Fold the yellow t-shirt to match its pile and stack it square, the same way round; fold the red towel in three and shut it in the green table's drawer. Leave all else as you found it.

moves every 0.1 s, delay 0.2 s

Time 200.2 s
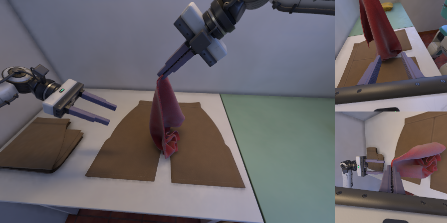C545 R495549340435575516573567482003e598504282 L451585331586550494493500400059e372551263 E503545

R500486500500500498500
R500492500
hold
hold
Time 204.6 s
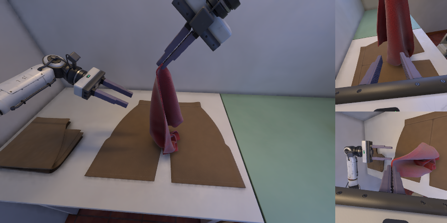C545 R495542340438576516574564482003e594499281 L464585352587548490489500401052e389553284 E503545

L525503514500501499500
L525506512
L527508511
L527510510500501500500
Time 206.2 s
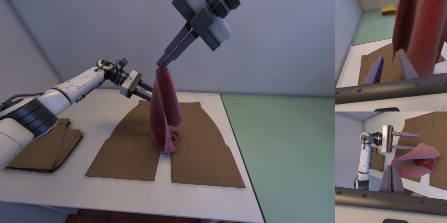C545 R495542340438576516574564482003e594499281 L496595364587547486484500401045e420557301 E503545

hold
hold
L504504499
L508507498
L509508498
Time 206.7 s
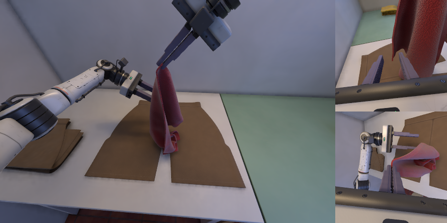C545 R495542340438576516574564482003e594499281 L496595364587547486485500401045e420557301 E503545

L508507498
L507506498
L506506499
L505505499
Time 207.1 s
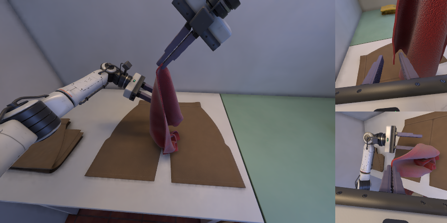C545 R495542340438576516574564482003e594499281 L499598363587547486484500401045e421558300 E503545

L504504499
L503502499
L502502500501499500500
L501501500
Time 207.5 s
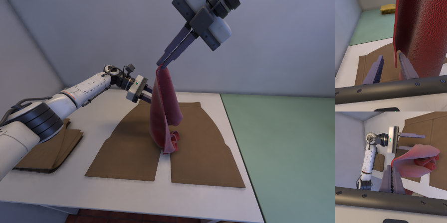C545 R495542340438576516574564482003e594499281 L502600362587547486484500401045e422560300 E503545

L500500500500500500500
hold
L500499500500500500474
hold
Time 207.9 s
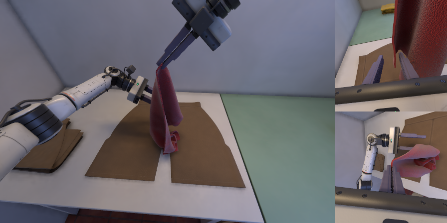C545 R495542340438577516574564482003e594499281 L502600363587547487485500401045e421560300 E503545

hold
hold
hold
hold
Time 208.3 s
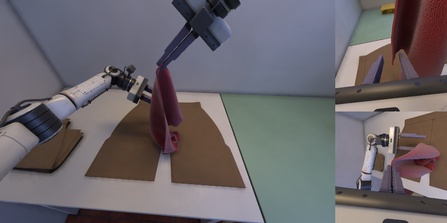C545 R495542340438576516574564482003e594499281 L502600362587547487485500401045e421560300 E503545

hold
hold
L500500500500500500480
hold
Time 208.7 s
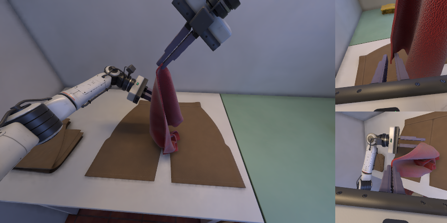C545 R495542340438576516574564482003e594499281 L502600362587547487485500401019e421560300 E503545

hold
hold
hold
hold
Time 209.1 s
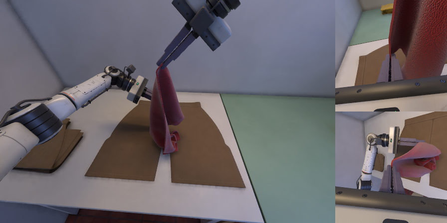C545 R495542340438576516574564482003e594499281 L502600362587547487485500401003e421560300 E503545

hold
hold
hold
hold
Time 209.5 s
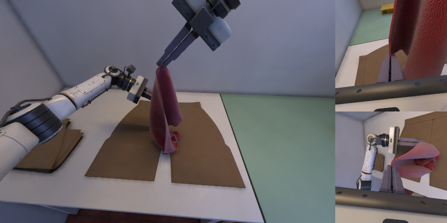C545 R495542340438576516574564482003e594499281 L502600362587547487485500401003e421560300 E503545

hold
hold
hold
hold
hold
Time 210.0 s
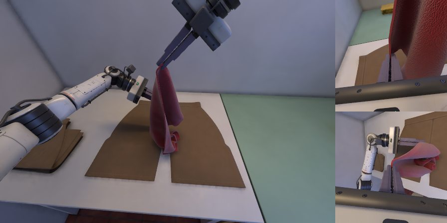C545 R495542340438576516574564482003e594499281 L502600362587547487485500401003e421560300 E503545

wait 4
R503496499502498498500 L498497499501500501500
R506493498504496497500 L496494499502499502500
R507491497505495496500 L494492499503499502500
R508491497505495496500 L494491498503499502500
R509490498505494496500 L493490498504499502500
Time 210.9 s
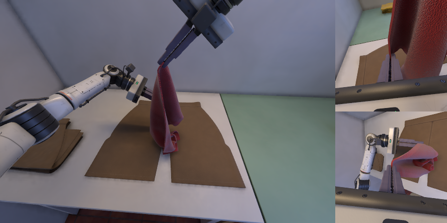C545 R497541340439577516576563486003e595498280 L501599362587548488486501401003e418559299 E503545

R510490497506494495500 L493490497504499502500
R510489497507493495500 L493489497504498502500
R510489496507493495500 L492487497504498502500
R511489496507493494500 L492486497504499502500
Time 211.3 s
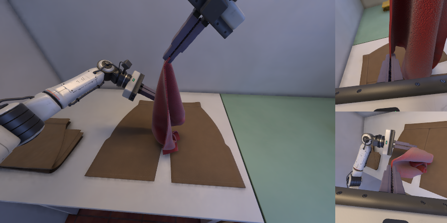C545 R501536338443580518581559498003e595496278 L498595361585552492487507401003e411558297 E503545

R511489497508492494500 L492485497505499503500
R512488497508491494500 L491484497505498503500
R513488496508491494500 L491483496505498503500
R513488497509492494500 L491483496505498503500
